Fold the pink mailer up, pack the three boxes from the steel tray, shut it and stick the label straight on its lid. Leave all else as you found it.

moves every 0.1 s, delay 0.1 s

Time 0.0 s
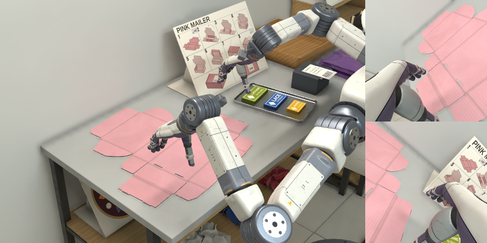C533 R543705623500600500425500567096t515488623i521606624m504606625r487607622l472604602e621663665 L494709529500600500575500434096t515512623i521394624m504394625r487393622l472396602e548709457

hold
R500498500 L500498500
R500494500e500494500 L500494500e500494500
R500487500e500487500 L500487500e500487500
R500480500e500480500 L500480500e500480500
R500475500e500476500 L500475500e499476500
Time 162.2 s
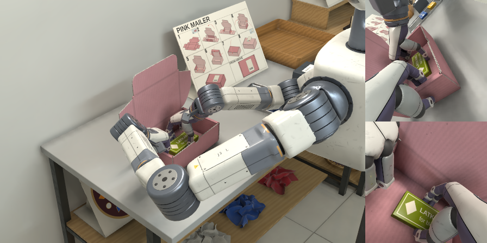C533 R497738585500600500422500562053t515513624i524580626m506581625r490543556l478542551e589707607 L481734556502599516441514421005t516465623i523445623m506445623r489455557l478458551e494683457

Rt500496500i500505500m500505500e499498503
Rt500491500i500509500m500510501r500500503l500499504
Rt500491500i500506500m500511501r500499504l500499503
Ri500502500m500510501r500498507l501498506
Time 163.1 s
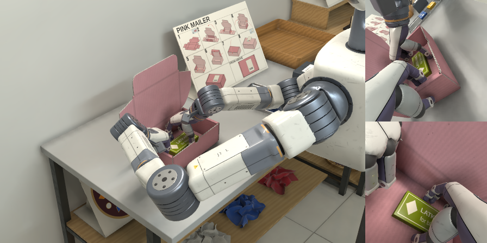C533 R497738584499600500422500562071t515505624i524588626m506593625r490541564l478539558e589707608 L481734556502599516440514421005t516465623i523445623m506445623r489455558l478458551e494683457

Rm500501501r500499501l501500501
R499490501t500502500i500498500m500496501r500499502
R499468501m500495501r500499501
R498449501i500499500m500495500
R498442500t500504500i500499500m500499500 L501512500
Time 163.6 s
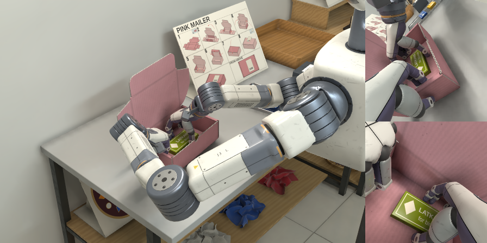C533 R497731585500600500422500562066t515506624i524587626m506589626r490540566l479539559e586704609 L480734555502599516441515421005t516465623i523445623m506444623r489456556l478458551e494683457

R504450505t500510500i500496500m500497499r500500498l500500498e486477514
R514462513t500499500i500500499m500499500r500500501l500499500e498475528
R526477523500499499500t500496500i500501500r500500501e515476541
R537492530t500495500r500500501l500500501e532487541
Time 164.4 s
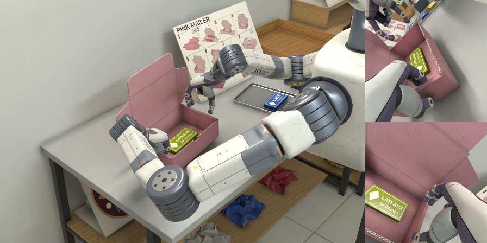C533 R518711601500600500420500560065t515507625i524587625m506587626r490540566l479539559e604694632 L480734555503599517441515421005t516465623i523445623m506445623r489456556l478458551e494683457

R546503537499499500500
R546504537e563489522
R545503537500498499500
R545503537500498499500e565483513
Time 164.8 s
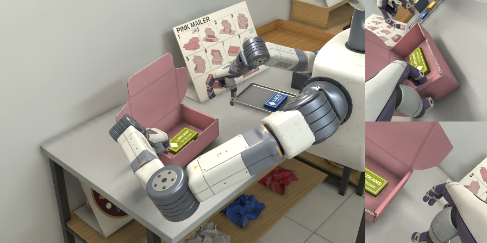C533 R537712615499600500420500559065t515507625i524587625m506587626r490540566l479539559e628691640 L480734555503599517441515421005t516465623i523445623m506445623r489456556l478458551e494683457

R545503537
R545503537
R545502537500499500500
R546503538500498500500
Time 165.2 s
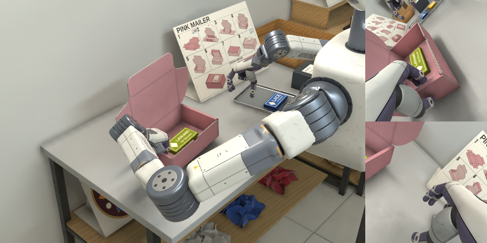C533 R555713629500600500419500558065t515507625i524587625m506587626r490540566l479539559e655680643 L480734555503599517441515421005t516465623i523445623m506445623r489456556l478458551e494683457

R546503537
R546503537500499499500
R544502536500499499500
R544503537500498500500
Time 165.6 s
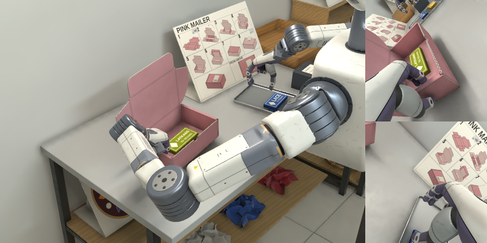C533 R573713643500600500417500556065t515507625i524587625m506587626r490540566l479539559e677653641 L480734555503599517441515421005t516465623i523445623m506445623r489456556l478458551e494683457

R536513530
R523530520
R509534509
R502523504
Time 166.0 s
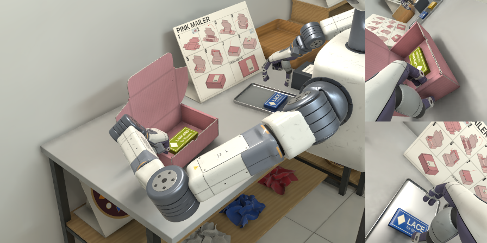C533 R586720653500600500416500555065t515507625i524587625m506587626r490540566l479539559e681638638 L480734555503599517441515421005t516465623i523445623m506445623r489456556l478458551e494683457

hold
R498501500500500499500
hold
hold
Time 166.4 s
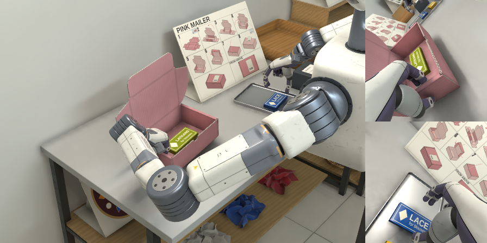C533 R586724654500600500416500555065t515507625i524587625m506587626r490540566l479539559e681639639 L480734555503599517441515421005t516465623i523445623m506445623r489456556l478458551e494683457

R499519504
R499535505
R500542504
R499534502
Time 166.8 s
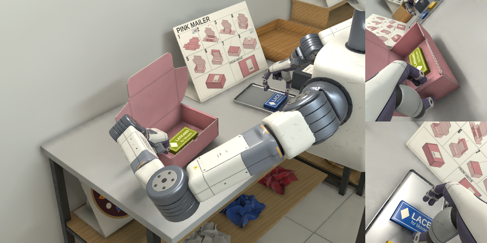C533 R586732655500600500416500555065t515507625i524587625m506587626r490540566l479539559e680647640 L480734555503599517441515421005t516465623i523445623m506445622r489456556l478458551e494683457

R499520501
R498508501
hold
Rt500505500i500493500m500494500
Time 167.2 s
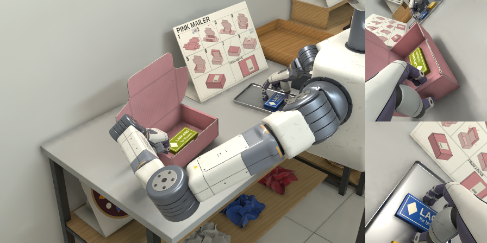C533 R587739655500600500416500555065t515507625i524587625m506587626r490540566l479539559e679651640 L480734555503599517441515421005t516465623i523445623m506445623r489456556l478458551e494683457

Rt500511500i500488500m500488500
Rt500511500
Rt500505499i500498500m500498499r500500499
Rt501512498i499495499m500496498r500500497l500500498
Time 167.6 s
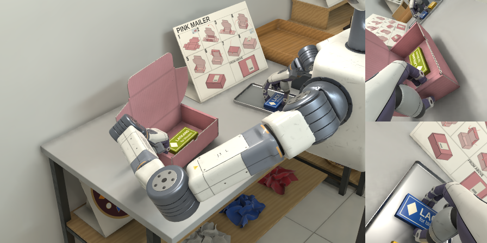C533 R586739655500600500416500555047t515515625i524577625m506577626r490540566l479539559e679651640 L480734555503599517441515421005t516465623i523445623m506445623r489456556l478458551e494683457

Rt501521496i499490498m500491497l501500497
R499499500t501521496i499489498m500489497r500500497
R499489500t501522495i499487498m500488497r500500497l501501497
R499479501r500500497
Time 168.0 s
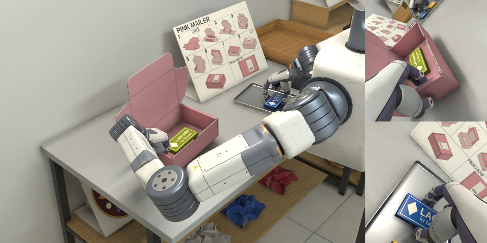C533 R587738655500600500416500555044t515517624i524576625m506577625r490540563l479539556e680649640 L480734555503599517441515421005t516465623i523445623m506445622r489456556l478458551e494683457

R498482501t502522496r500500497l500500498
R498492501m499489498r500500497l500500498
hold
Rr500501498l500501498
